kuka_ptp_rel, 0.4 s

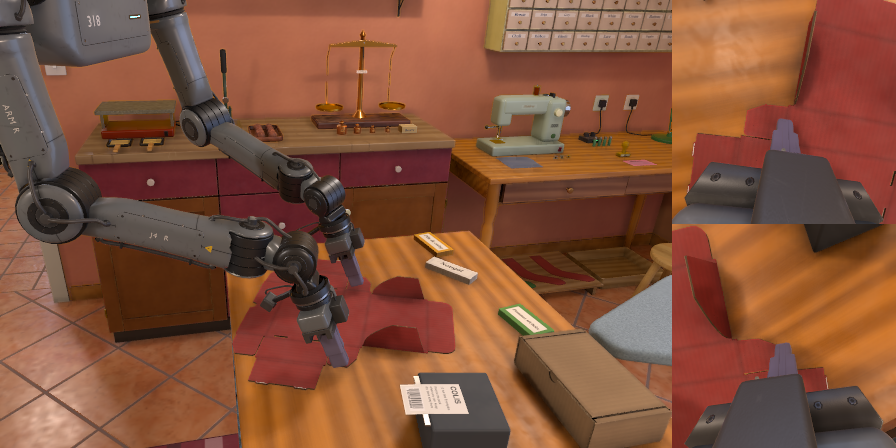R joints 4 1 -14 76 7 -59 8, 512 -170 30, 36 0 -93, -1 -100 0, 0. L joints 10 6 -31 73 0 -60 31, 512 106 29, 36 0 -93, -1 -100 0, 0. Torso joints 670. Base. Camera 596 -900 624, -12 90 -42, 99 14 2

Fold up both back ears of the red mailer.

R: PTP_REL {A1 0.31, A2 -0.07, A3 0.32, A4 -1.11, A5 -0.33, A6 0.79, A7 0.02}
L: PTP_REL {A1 0.42, A2 -0.34, A3 -0.28, A4 -1.17, A5 0.07, A6 0.68, A7 -0.08}
